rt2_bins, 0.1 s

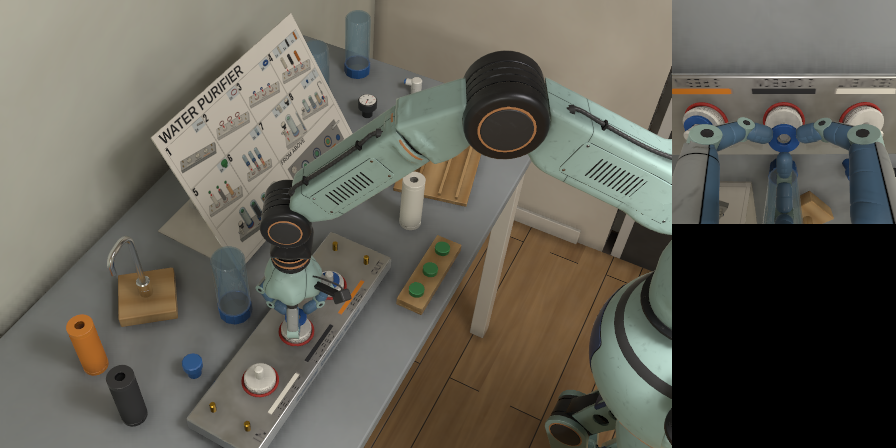R 528 253 74, -1 1 -100, 51 86 0, 29, tips 0 -22 132, 20 12 132, -19 12 132. Base. Camera 83 899 1189, 33 -58 -75, -87 -49 0

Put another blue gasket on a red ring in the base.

0 128 128 125 128 128 128 230 128 128 128 128 128 128 128 128 128 128 128 128
